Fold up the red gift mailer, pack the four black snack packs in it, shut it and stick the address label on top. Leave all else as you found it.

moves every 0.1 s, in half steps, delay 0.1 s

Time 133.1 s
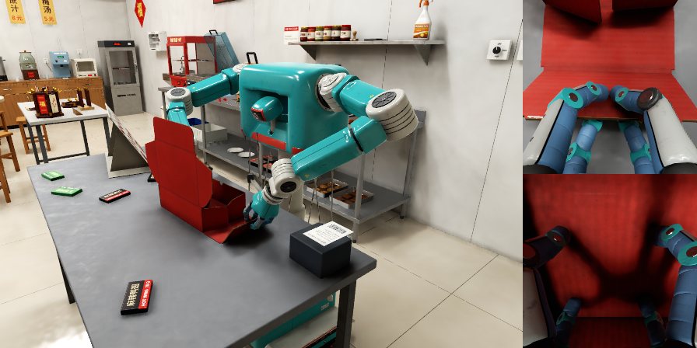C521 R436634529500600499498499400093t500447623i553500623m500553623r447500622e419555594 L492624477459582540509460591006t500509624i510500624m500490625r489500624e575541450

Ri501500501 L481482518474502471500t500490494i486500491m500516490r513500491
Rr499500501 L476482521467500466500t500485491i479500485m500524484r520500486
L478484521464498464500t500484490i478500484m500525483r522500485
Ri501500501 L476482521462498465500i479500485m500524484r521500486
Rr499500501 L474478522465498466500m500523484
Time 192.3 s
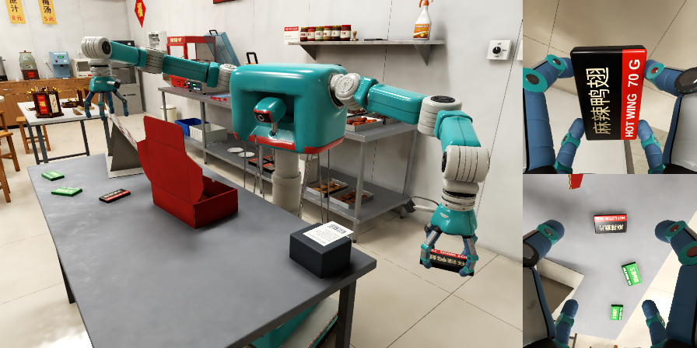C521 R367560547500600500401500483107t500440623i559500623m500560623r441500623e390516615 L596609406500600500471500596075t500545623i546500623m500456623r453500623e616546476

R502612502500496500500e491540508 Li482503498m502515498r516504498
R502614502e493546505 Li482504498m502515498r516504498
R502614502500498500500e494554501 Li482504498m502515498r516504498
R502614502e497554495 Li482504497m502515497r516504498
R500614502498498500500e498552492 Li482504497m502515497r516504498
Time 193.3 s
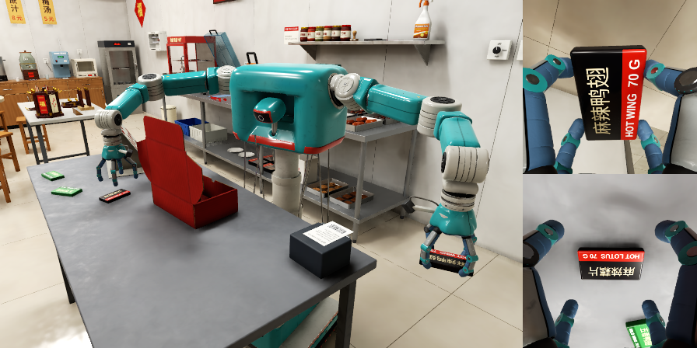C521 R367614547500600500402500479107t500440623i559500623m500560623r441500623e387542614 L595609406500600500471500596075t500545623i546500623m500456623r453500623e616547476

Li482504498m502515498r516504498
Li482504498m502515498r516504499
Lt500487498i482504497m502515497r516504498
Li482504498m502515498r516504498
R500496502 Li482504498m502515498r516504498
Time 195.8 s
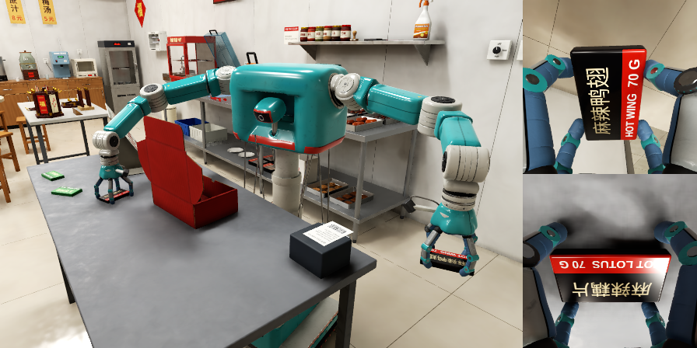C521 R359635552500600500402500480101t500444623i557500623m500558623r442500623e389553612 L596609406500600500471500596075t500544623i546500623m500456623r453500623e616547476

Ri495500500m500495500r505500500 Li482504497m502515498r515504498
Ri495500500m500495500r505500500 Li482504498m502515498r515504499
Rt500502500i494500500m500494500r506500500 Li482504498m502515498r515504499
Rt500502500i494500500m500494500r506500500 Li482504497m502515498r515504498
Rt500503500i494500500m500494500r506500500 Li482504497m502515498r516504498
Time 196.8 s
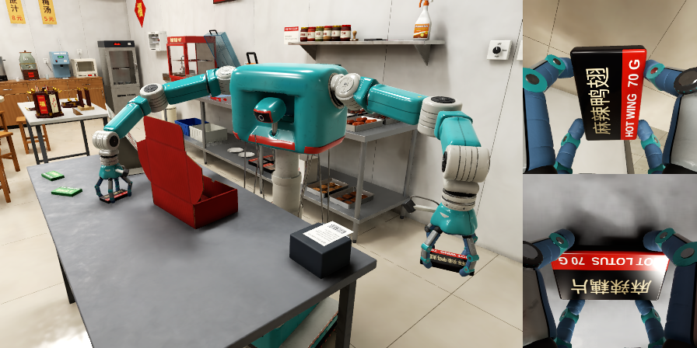C521 R359635552500600500402500480084t500451623i547500623m500548623r453500623e389553612 L596609406500600500471500596075t500544623i546500623m500456623r453500623e616547476

Rt500499500i498500500m500498500r502500500 Li482504497m502515498r515504498
Rt500504500i491500499m500491499r509500499 Li482504497m502515498r515504498
Rt500509499i483500498m500483498r516500498 Li482504497m502515498r515504498
Rt500512499i480500497m500481497r519500497 Li482504497m502515498r515504498
Rr517500498 Li482504497m502515498r515504498
Li482504497m502515498r515504498
Ri482500498 Li482504497m502515498r515504498
Li482504497m502515498r515504498
Li482504497m502515498r515504498
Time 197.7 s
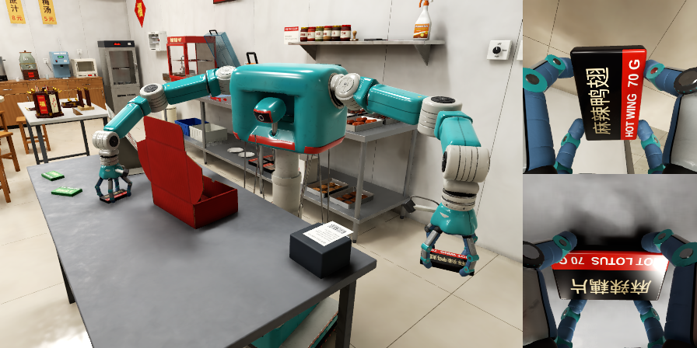C521 R359635552500600500402500480080t500453623i545500623m500545623r456500623e389553612 L596609406500600500471500596075t500544623i546500623m500456623r453500623e616547476

R502498502 Li482504497m502515498r515504498
R502488502 Li482504497m502515498r515504498
R500472502 Li482504497m502515498r515504498
R500454500 Li482504497m502515498r515504498
R500440502 Li482504497m502515498r515504498
R500422502 Li482504497m502515498r515504498
R500406500500498500500 Li482504497m502515498r515504498
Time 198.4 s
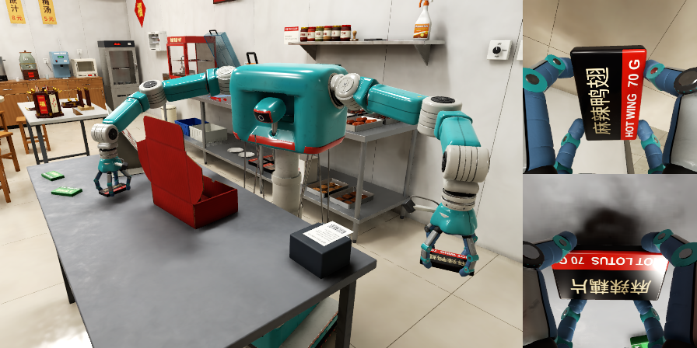C521 R359627552500600500402500480080t500453623i545500623m500545623r456500623e388548614 L596609406500600500471500596075t500544623i546500623m500456623r453500623e616547476

R500394502500492500500 Li482504497m502515498r515504498
R502384502500484500500e495442513 Li482504497m502515498r515504498
R502380502500474500500e498440511 Li482504497m502515498r515504498
R500380502500468500500e502444510 Li482504497m502515498r515504498
R498378500500464500500i482500497m501483498 Li482504497m502515498r515504498
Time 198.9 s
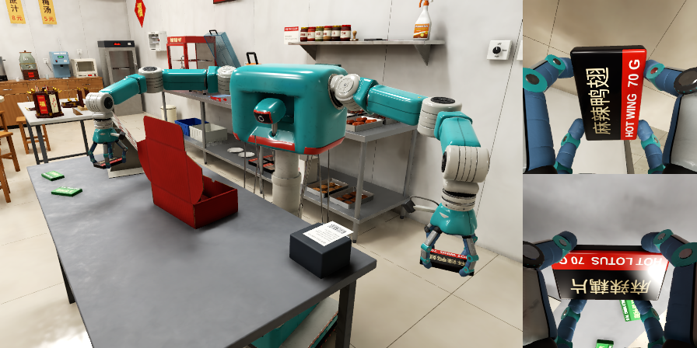C521 R359598552500600500405500468080t500453623i545500623m500545623r456500623e387533619 L596609406500600500471500596075t500544623i546500623m500456623r453500623e616547476

R500382502502464500500 Li482504497m502515498r515504498
R500378500500464500500m501483498 Li482504497m502514498r515504498
R502380500500464498500m501483498 Li482504497m502514498r515504498
R500380502500464500500m501483498 Li482504497m502514498r515504498
R502382502500464500500m502483498e513450481 Li482504497m502515498r515504498
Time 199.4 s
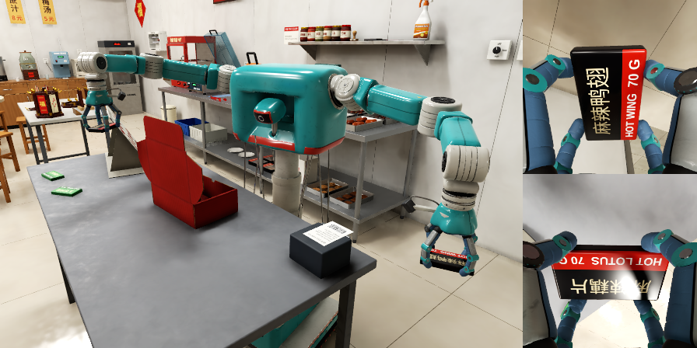C521 R359565552500600500422500438079t500453623i545500623m500545623r456500623e388521618 L596608406500600500471500596075t500544623i546500623m500456623r453500623e616547476

R515396495500462500500m502483498e515452481 Li482504497m502514498r515504498
R535414489500460500500m502483498 Li482504497m502514498r515504498
R564448481500456500500m502483498 Li482504497m502514498r515504498
R592476471500452500500m502483498 Li482504497m502514498r515504498
R607494466500450500500m502483498 Li482504497m502514498r515504498
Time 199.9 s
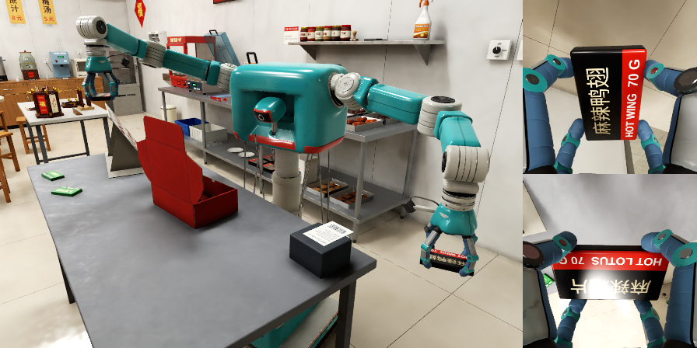C521 R367541549500600499451500413079t500453623i545500623m500545623r456500623e391510614 L596609406500600500471500596075t500544623i546500623m500456623r453500623e616547476

R611498466500450500500m502483498e505494485 Li482504497m502514498r515504498
R611498466500450500500m502483498e512478479 Li482504497m502514498r515504498
R613496465500448500500m502483498e515478471 Li482504497m502514498r515505498
R613496465500448500500m502483498e516486458 Li482504497m502514498r515505498
R613498463500450498500m502483498 Li482504497m502514498r515505498
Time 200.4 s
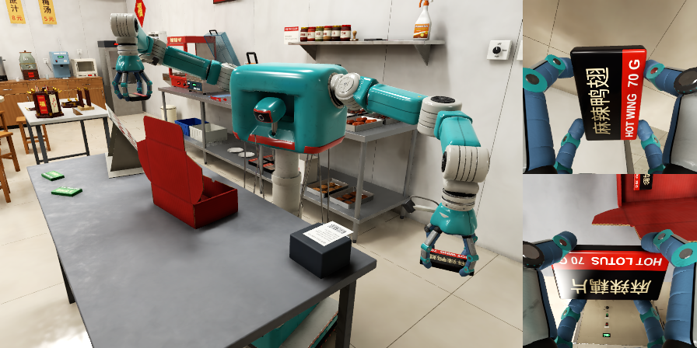C521 R397540539499600500497500400079t500453623i545500623m500545623r456500623e394507609 L596609406500600500471500596075t500544623i546500623m500456623r453500623e616547476

R611496464500450498500m502483498 Li482504497m502514498r515505498
R611496466500450500500m502483498 Li482504497m502514498r515505498
R611496466500448500500m502483498 Li482504497m502514498r515505498
R611498464500448500500m502483498e538492435 Li482504497m502514498r515505498
R607502466500450498500m503483498 Li482504497m502514498r515505498
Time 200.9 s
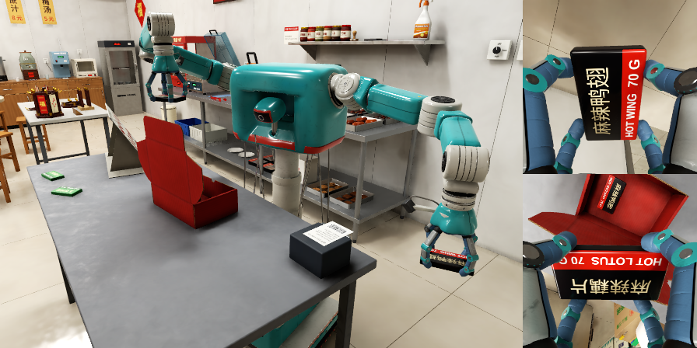C521 R428540529500600500545500411079t500453623i545500623m500545623r456500623e400505593 L596609406500600500471500596075t500544623i546500623m500456623r453500623e616547476

R600510470500452498500m503483498 Li482504497m502514498r515505498
R571538478500454500500m503483498 Li482504497m502514498r515505498
R540572488500456500500m503483498 Li482504497m502514498r515505498
R518596496500458498500m503483498 Li482504497m502514498r515505498
R504608501500460498500m503483497e483560495 Li482504497m502514498r515505498
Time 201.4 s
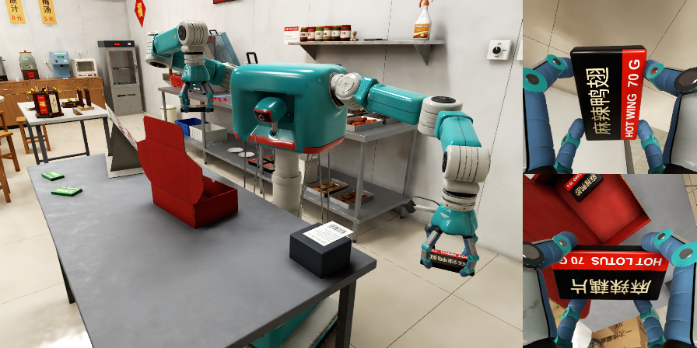C521 R450549522500600500580500440079t500453623i545500623m500545623r456500623e408510579 L596609406500600500471500596075t500544623i546500623m500456623r453500623e616547476

R500614502500462500500m503483497e485560497 Li482504497m502514498r515505498
R500614502498462500500m503483498e487566496 Li482504497m502514498r515505498
R500614502498462500500m503483498e487578498 Li482504497m502514498r515505498
R500612502500462500500m503483498 Li482504497m502514498r515505498
R503614504500460500500m503483498 Li482504497m502514498r515505498
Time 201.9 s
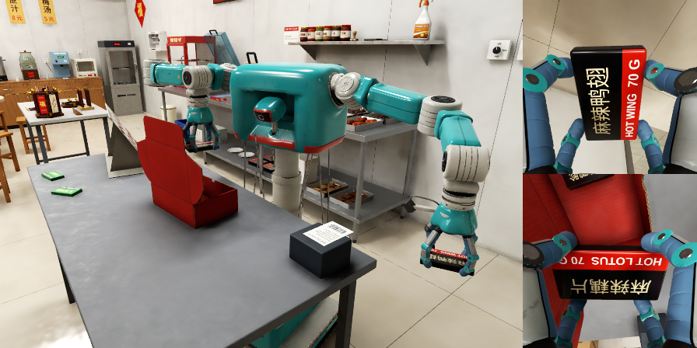C521 R450581521500600500596500473079t500453623i545500623m500545623r456500623e405528577 L596608406500600500471500596075t500544623i546500623m500456623r453500623e616546476

R502608502500462500500m503483498 Li482504497m502514498r515505498
R502568502500476500500m503483498 Li482504497m502514498r515505498
R500520502m503483498 Li482504497m502514498r515505498
Rm503483498r515499498 Li482504497m502514498r515505498
Rm503483498 Li482505497m502514498r515505498
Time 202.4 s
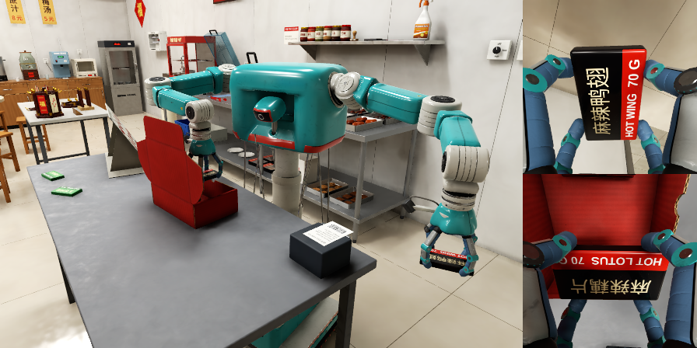C521 R451604521500600500600500500079t500453623i545500623m500545623r456500623e405541577 L596609406500600500471500596075t500544623i546500623m500456623r453500623e616546476

R500500500m503483498 Li482505497m502514498r515505498
R492530491m503483498 Li482505497m502514498r515505498
R485566485498502500500m503483498 Li482505497m502514498r515505498
R487590488m503483498r515499498 Li482505497m502514498r515505498
R495596495m503483498r515499498 Li482505497m502514498r515505498
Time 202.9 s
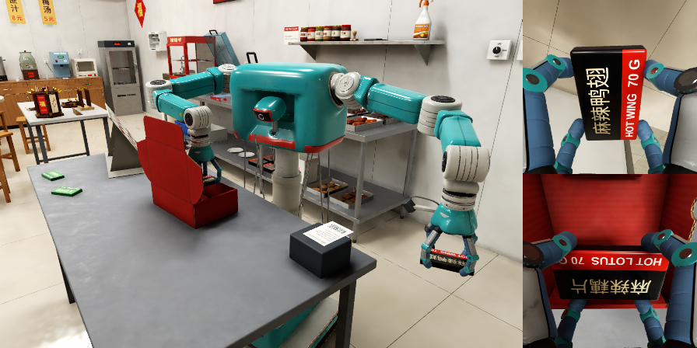C521 R449611519500600500600500499079t500453623i545500623m500545623r456500623e406546577 L596609406500600500471500596075t500544623i546500623m500456623r453500623e616546476

R500582498i481499497m503483498r515499498 Li482505497m502514498r515505498
R500562500m503483498r515499498 Li482505497m502514498r515505498
R500544502m504483498r515499498 Li482505497m502514498r515505498
R502530502i482499497m504483498r515499498 Li482505497m502514498r515505498
R500516502i482499497m504483498r515499498 Li482505497m502514498r515505498
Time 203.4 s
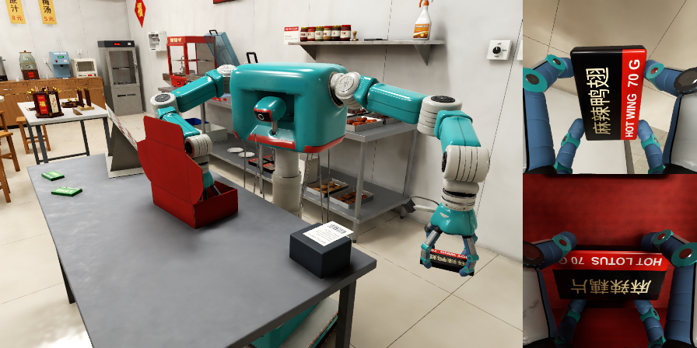C521 R448632518500600500600500498079t500453623i545500623m500545623r456500623e409558577 L596609406500600500471500596075t500544623i546500623m500456623r453500623e616546476

Ri482499497m504483498r515499498 Li482505497m502514498r515505498
Rm504483498r515499498 Li482505497m502514498r515505498
Rm504483498r515499498 Li482505497m502514498r515505498
R500500502500500500500t500509499i486499498m503486498r512499498 Li482505497m502514498r515505498
Rt500503500i495500500m501495500r505500500 Li482505497m502514498r515505498
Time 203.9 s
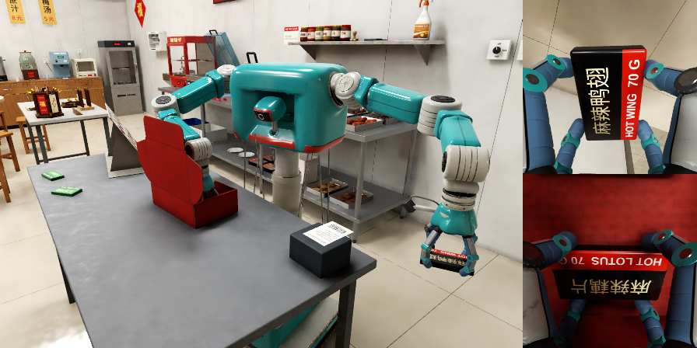C521 R448634518500600500600500498079t500453623i545500623m500545623r456500623e410559577 L596609406500600500471500596075t500544623i546500623m500456623r453500623e616546476

Rt500499500i501500500m500501500r499500500 Li482505497m502514498r515505498
Rt500498500i502500500m500502500r498500500 Li482505497m502514498r515505498
Rt500497500i503500500m500503500r497500500 Li482505497m502514498r515505498
Rt500496500i504500500m500504500r496500500 Li482505497m502514498r515505498
Rt500488500i513500500m500512500r486500500 Li482505497m502514498r515505498
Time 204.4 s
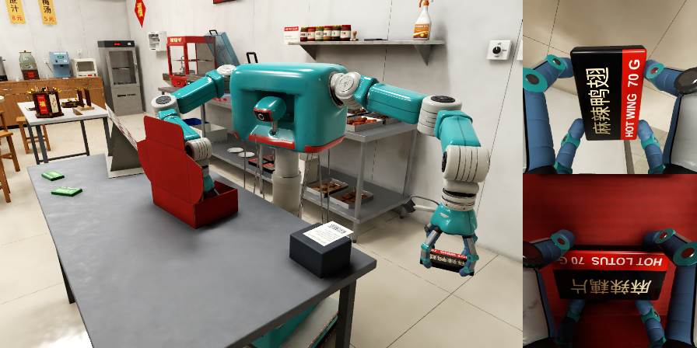C521 R448634518500600500600500498084t500450623i547500623m500548623r454500623e410559577 L596609406500600500471500596075t500544623i546500623m500456623r453500623e616546476

Rt500486500i518500500m500518500r480500500 Li482505497m502514498r515505498
Rt500491500i519500499m500518499r479500499 Li482505497m502514498r515505498
Rt500497500i515500498m500509499r484500498 Li482505497m503514498r515505498
Ri509500498m500500499r498500499 Li482505497m503514498r515505498
Rt500501500i499500500m500496500r505500500 Li482505497m503514498r515505498
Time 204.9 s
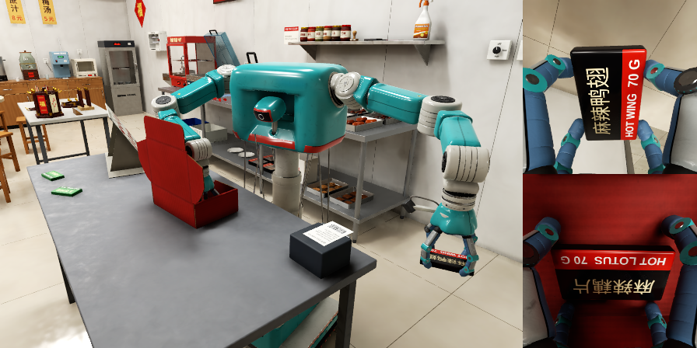C521 R448634519500600500600500498115t500437623i567500623m500566623r432500623e410559577 L596609406500600500471500596075t500544623i546500623m500456623r453500623e616546476

Ri494500501r507500501 Li482505497m503514498r515505498
Ri493500502 Li482505497m503514498r515505498
Rt500504500i493500502m500494501r505500501 Li482505497m503514498r515505498
Rt500509501i488500503m500486502r512500502 Li482505497m503514498r515505498
Rt500513501i481500503m500480502r519500502 Li482505497m503514498r515505498
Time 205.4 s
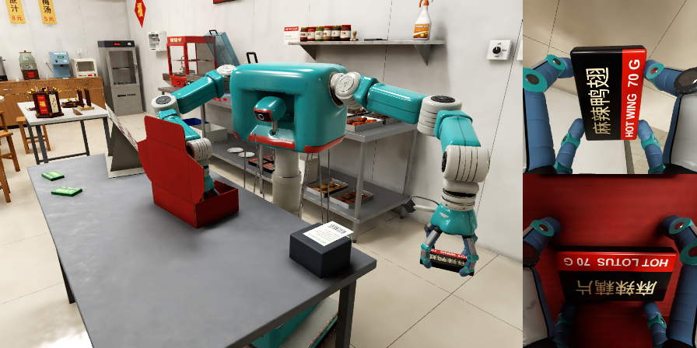C521 R448634519500600500600500498110t500438623i564500623m500562623r437500623e410559577 L596609406500600500471500596075t500544623i546500623m500456623r453500623e616546476

R500498500t500497500i499500500m500503500r498500500 Li482505497m503514498r515505498
R500498500m500510499r493500499 Li482505497m503514498r515505498
R500488500i507500498m500516498r488500498 Li482505497m503514498r515505498
R500470502m500507498e491478498 Li482505497m503514498r515505498
R500452502i502500499m500502499r498500499 Li482505497m503514498r515505498
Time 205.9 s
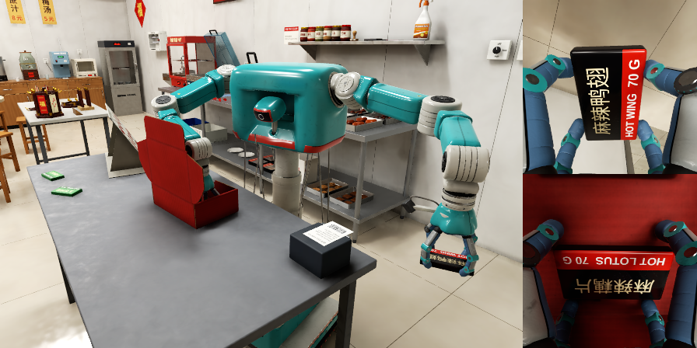C521 R448633518500600500600500498109t500439624i560500624m500561624r439500624e410559577 L596609406500600500471500596075t500544623i546500623m500456623r453500623e616546476

R500440502m500499500r501500500 Li482505497m503514498r515505498
R503426504 Li482505497m503514498r515505498
R505416507 Li482505497m503514498r515505498
R511406512 Li482505497m503514498r515505498
R515402515 Li482505497m503514498r515505498
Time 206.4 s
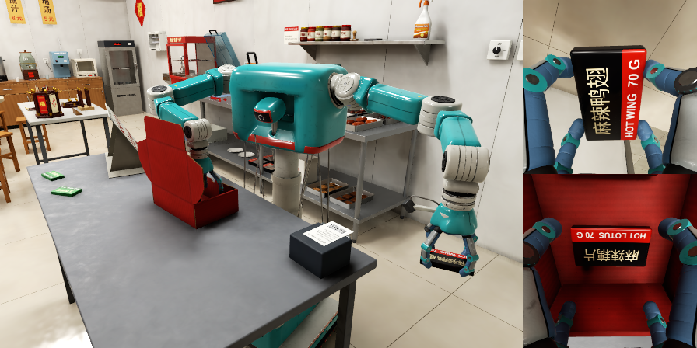C521 R448616519500600499600500498111t500438623i562500623m500562623r438500623e406549577 L596609406500600500471500596075t500544623i546500623m500456623r453500623e616547476

R513434512 Li482505497m503514498r515505498
R505476505 Li482505497m503514498r515505498
R500496502 Li482505497m503514498r515505498
Li482505497m503514498r515505498
Li482505497m503514498r515505498
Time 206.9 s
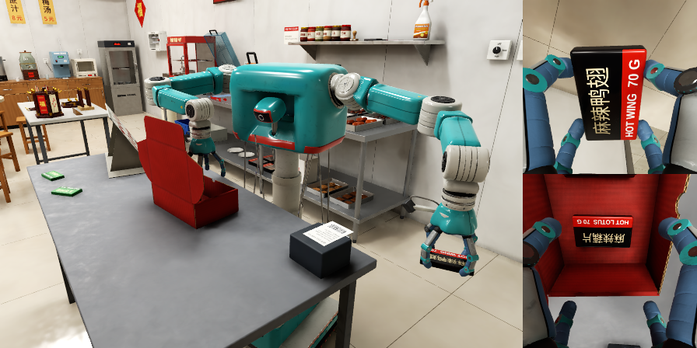C521 R451603521500600500600500498111t500438623i562500623m500562623r438500623e405541577 L596609406500600500471500596075t500544623i546500623m500456623r453500623e616547476

R500488502e500504502 L502486502i482505497m503514498r515505498e498504502
R500472502e501506506 L500472500i482505497m503513498r515505498e498502502
R502460500e503504505 L500462502i482505497m503513498r515505498e496496503
R502460500e505500505 L500460502i482505498m503513499r515505499e495492503
R500468502e505498505 L500466502i482505498m503514499r515505499e493496504
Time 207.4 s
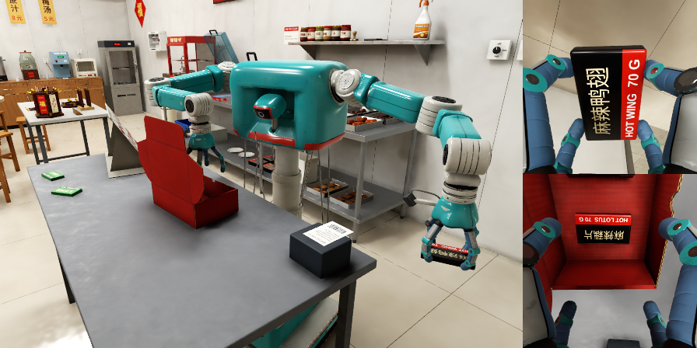C521 R451597521500600500600500498111t500438623i562500623m500562623r438500623e405542578 L595604406500600500471500596075t500544623i546500623m500456623r453500623e615546476

R500486502e505510503 Li482505498m503514499r515505499e492510502
Re502512502 Li482505497m503514498r515505499
Li482505497m503514498r515505499
L502494502i481505497m503514498r515505499
Li482505497m503514498r515505498
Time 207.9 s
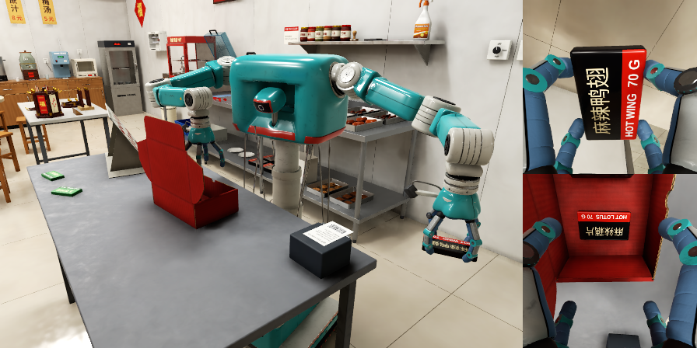C521 R450594521500600500600500498111t500438623i562500623m500562623r438500623e406543578 L596600406500600500471500596075t500544623i546500623m500456623r453500623e614547477

Li482505497m503514498r515505498
Li482505497m503514498r515505498 B497500492
Li482505498m503514498r515505499 B492500477
R503496505 L498494502i482505498m503514498r515505499 B487500459
L498494502i482505498m503514498r515505499 B482499447
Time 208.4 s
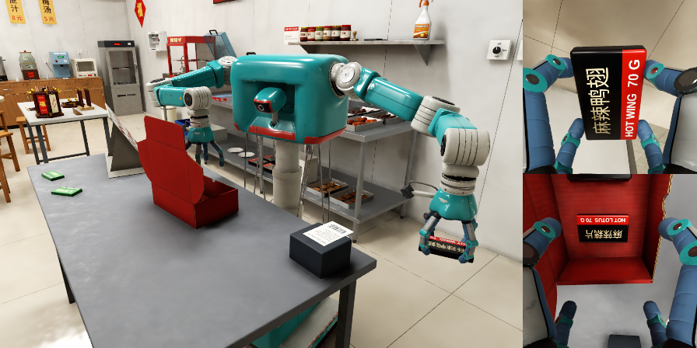C521 R449594524500600500600500495111t500438623i562500623m500562623r438500623e407543583 L591600405500600500474500597075t500544623i546500623m500456623r453500623e612547475

R498498502 Li482505497m503514498r515505498 B479498438
R498498500 L500498500i481505497m503514498r515505498 B479497432
Li481505497m503514498r515505498 B481495430
R500498502 L498498500i482505497m503514498r515505498 B483494435
Li482505497m503514498r515505498 B488492446
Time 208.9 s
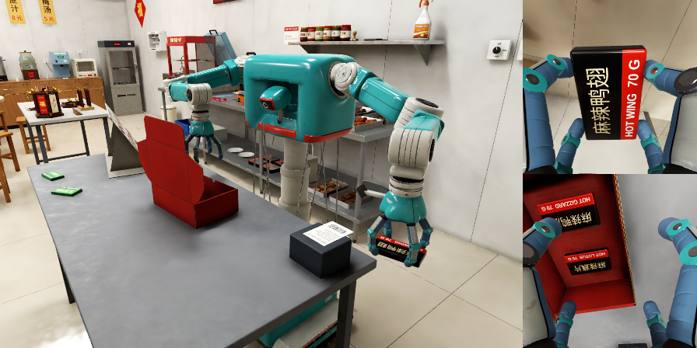C521 R447594546500600500597500477111t500438623i562500623m500562623r438500623e415543611 L564599403500600500492500600075t500544623i546500623m500456623r453500623e597547467

Li482505497m503514498r515505498 B494491462
Li482505498m503514498r514505499
R499498496 L502498500i482505498m503514498r514505499
L511496502i482505498m503514498r514505499
Li482505497m503514498r515505499
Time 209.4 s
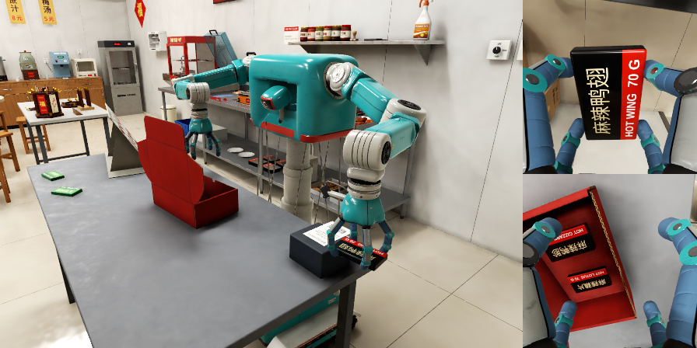C521 R444594555500600500595500468111t500438623i562500623m500562623r438500623e420543624 L547600402500600500502500600075t500544623i546500623m500456623r453500623e587547463

Li481505497m503514498r515505499
L498498498i481505497m503514498r515505499
Lt500489499i482505497m503514498r515505498
Li482505497m503514498r515505498
Li482505497m503514498r515505498
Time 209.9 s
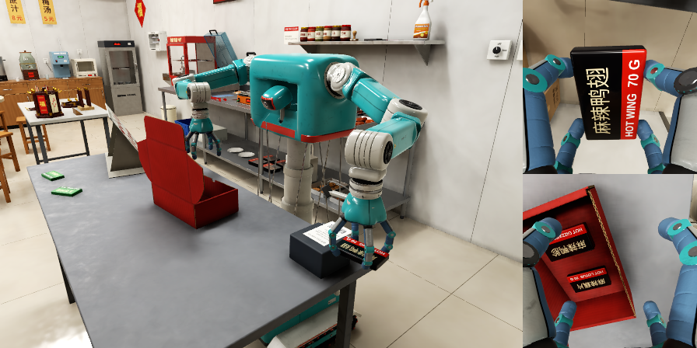C521 R445594556500600500595500468111t500438623i562500623m500562623r438500623e420543624 L548600402500600500502500600075t500544623i546500623m500456623r453500624e587547463

R500498502 L500496502t500488498i482505497m503514498r515505498 B500500500
R481502528 L480498531500506500500i482505497m503514498r514505498
R456508566 L453498571500514500500i482505497m503514498r514505498
R442512589 L438494596500516500500i482505498m503514498r515505499
R439514592 L434494601500518502500t500489499i483505498m503514498r515505499
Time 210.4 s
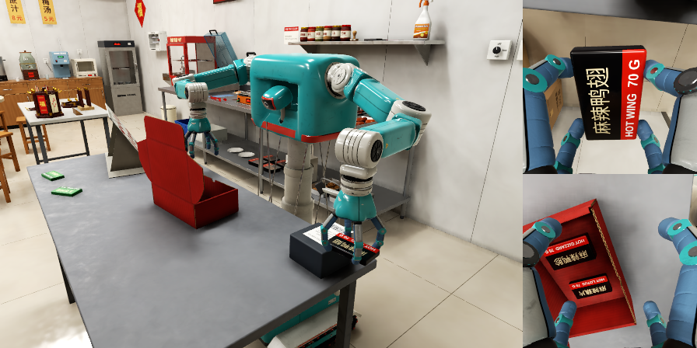C521 R440595562500600500595500468111t500438623i562500623m500562623r438500623e418543632 L543600409500600500507500600075t500544623i546500623m500456623r453500623e590548464

R438514590 L434500601500518502500i483505498m503514498r515505499
R440514587 L434500599500518500500i482505497m503514498r515505498
R458510564 L434498599502518500500t500487498i481505497m503513498r515505498
R483502526 L434498599502518502500i481505497m503513498r515505498
R498498502502500500500 L436498598500518502500t500488498i482505497m503513498r514505498
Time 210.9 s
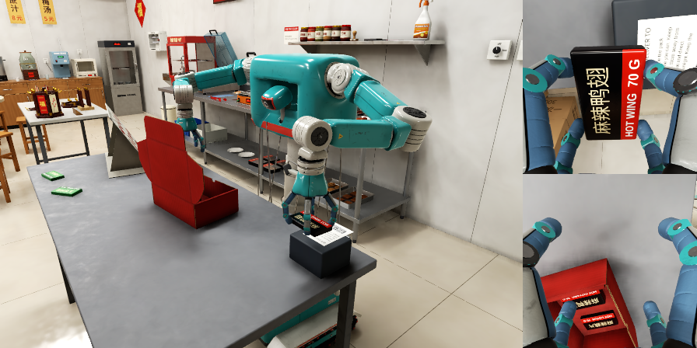C521 R424599585500600499595500468111t500438623i562500623m500562623r438500623e415543657 L525600437501600499524500597075t500544623i546500623m500456623r453500623e591553466

L436498598500518502500t500489498i482505497m503514498r514505498
L432496599502518500500i482505497m503514498r514505498e448512494
L434498599502520500500i482505497m503513498r514505498e441502491
R502496500 L434498599500524502500i482505497m503513498r514505499e436502494
L434500597500528502500i482505497m503513498r514505499e428502498
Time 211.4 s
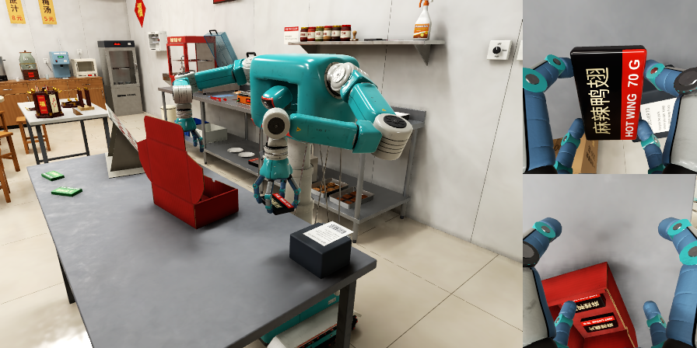C521 R424599586500600500595500468111t500438623i562500623m500562623r438500623e415543657 L507600464501600500541500591075t500544623i546500623m500456623r453500623e578557465

L431502595502538500500i482505497m503513498r514505499e417510504
L429504592502548500500i482505497m503513498r515505499e410504508
L426504590500554500500i482505497m503513498r515505499e407498513
L426504590500554502500i482505497m503513498r515505499e404502521
L422504587500554500500i482505497m503513498r515505498
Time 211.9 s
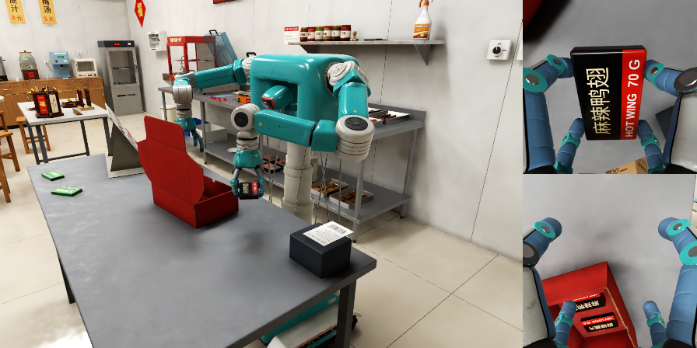C521 R424599586500600500595500468111t500438623i562500623m500562623r438500623e415543657 L487602490500600500573500568075t500544623i546500623m500456623r453500623e555558466

L416502582500554500500i482505497m503513498r515505498
L411500577500552500500i482505497m503513498r515505498
L408500569500550500500i482505497m503513498r514505498
L405498566500550502500t500488499i482505498m503513498r514505499
L405498564500548502500i482505498m503513498r514505499
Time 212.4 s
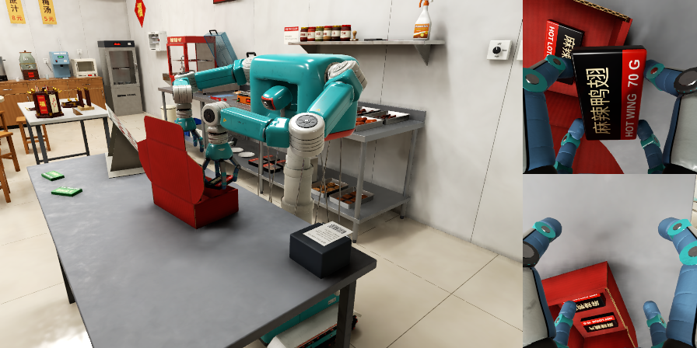C521 R424599586500600500595500468111t500438623i562500623m500562623r438500623e415543657 L463603512501600500597499524075t500544623i546500623m500456623r453500623e527558478

L434498546500534500500i483505498m503513498r514505499
L473496520i482505497m503513498r515505498
L498496502500502502500i481505497m503513498r515505498
Li481505497m503513498r515505499
Li482505497m503513498r514505499
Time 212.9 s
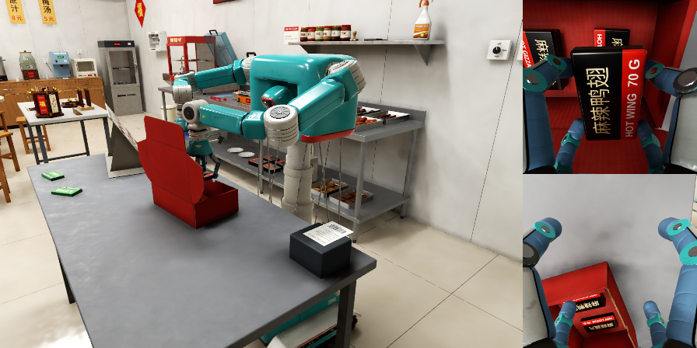C521 R424599586500600500595500468111t500438623i562500623m500562623r438500623e415543657 L449603521500600500600500500075t500544623i546500623m500456623r453500623e514555489

Li482505497m503513498r514505499
L500508498i482505497m503513498r515505498
L492538489i482505497m503513498r515506498
L487568484500502500500i482505497m503513498r515506498
L491584487i482505497m503513498r514506498
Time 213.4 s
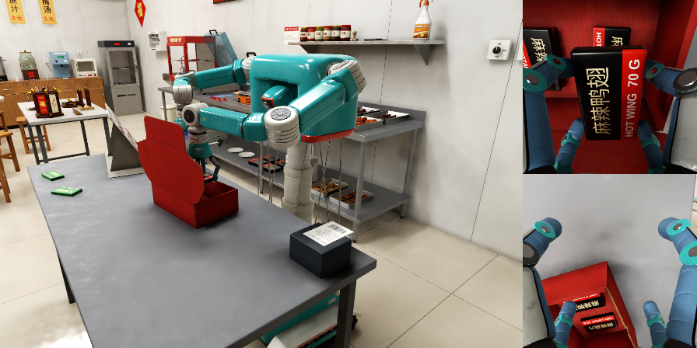C521 R424599586500600500595500468111t500438623i562500623m500562623r438500623e415543657 L448607520500600500600500500075t500544623i546500623m500456623r453500623e514557489

L497582495i482505497m503513498r514506498
L502566500i482505497m503513498r514506498
L502546502i482505497m503513498r514506499
L502532502i482505497m503513498r514506499
L502522502i482505497m503513498r514506499
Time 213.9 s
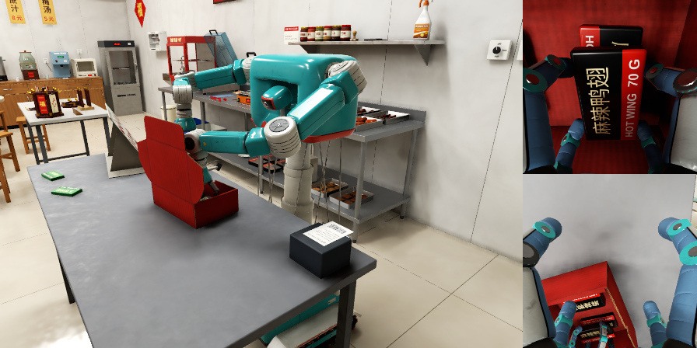C521 R424599586500600500595500468111t500438623i562500623m500562623r438500623e415543657 L447627518500600500600500500075t500544623i546500623m500456623r453500623e515565494

L502510500t500489498i482505497m503513498r515506499
L502502500i482505497m503513498r515506498
Li483505497m503513498r515506498
Li482505498m503513499r515506499
R497484495498496498500t500506500i494500500m500494500r506500500 Lt500493499i488503499m502509499r509503500
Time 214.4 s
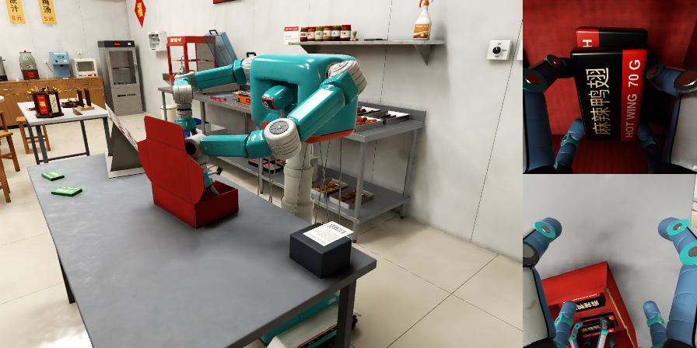C521 R424599586500600500595500468111t500438623i562500623m500562623r438500623e415543657 L447630518500600500600500499075t500544623i546500623m500456623r453500623e515566495

R486444480493480495500t500512500i488500500m500488500r512500500 Lt500498500i497501500m500502500r502501500
R471410465491470494500i488500500m500488500r512500500 Lt500501500i501500500m500499500r499500500
R460400455491474494500t500508500i488500500m500488500r512500500 Lt500502500i502500500m500498500r498500500
R455410446493480495500t500504500i488500500m500488500r512500500 Lt500503500i503500500m500497500r497500500
R442436434493484497500t500503500i488500500m500488500r512500500 Lt500506500i505500500m500494500r495500500
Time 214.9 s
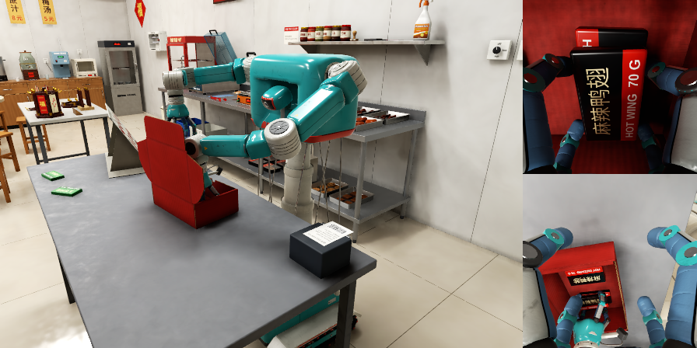C521 R418583579505600495599494484088t500449623i550500623m500550623r450500623e413536654 L447630518500600500600500499079t500546623i548500622m500454623r451500623e515566495

R432458426495488497500t500505500i488500500m500488500r512500500 Lt500515500i514500500m500484500r485500500
R427474419495490497500t500507500i488500500m500488500r512500500 Lt500514500i514500500r487500500
R427482421496492499500t500508500i489500500m500489500r511500500 L502492500i509500500r492500500
R438488433498494500500t500511500i495500500m500495500r505500500 L502484500t500503500i503500500m500496500
R451490447498496500500t500512500i496500500m500496500r504500500 L500476502
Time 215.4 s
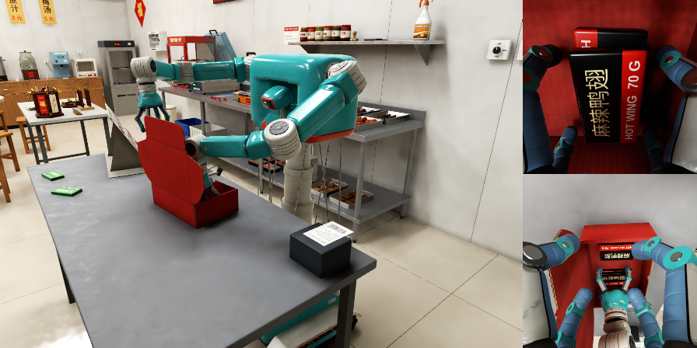C521 R400572558510599491599490497063t500457623i534500623m500534623r467500623e416530632 L447631518500600500600500499109t500562623i562500623m500439623r438500623e515566495

R456490452498496500500t500502499i497500499m500497499r504500499 L500474502
R467492468498496502500t500504499i490500498m500490498r510500498 L500460502
R487496486i498500500m500498500r502500500 L502442502e495472485
Rt500508498i494500498m500494498r506500498 L505422505e496464478
Rt500503500i504500501m500504501r496500501 L510408510t500498500i498500500m500501500e497462476
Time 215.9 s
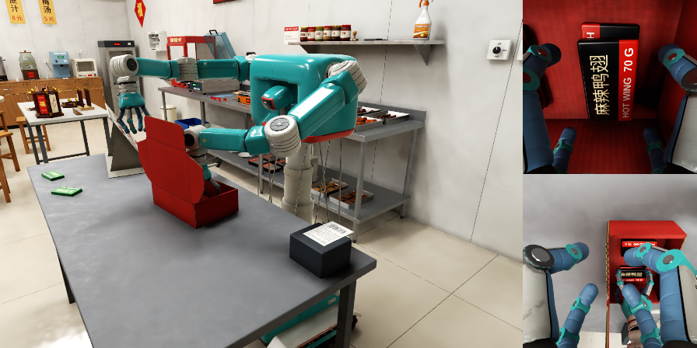C521 R390571547510599491599490501046t500467623i526500622m500526622r475500622e424525613 L447621518500600500600500499111t500562623i562500623m500438623r438500623e515562493

Ri499500500m500499500r501500500 L529410502500510500500t500488500i490500500m500509500r509500500
Rt500500501i504500501m500504501r495500501 L555426487500526502500t500486500i487500500m500512500r511500500
Ri503500501 L577446468501542504500t500490500i487500500m500512500r511500500
Rm500503501 L592462451501554504500i487500500m500512500r511500500
L585456444501566504500t500498500i487500500m500512500r511500500
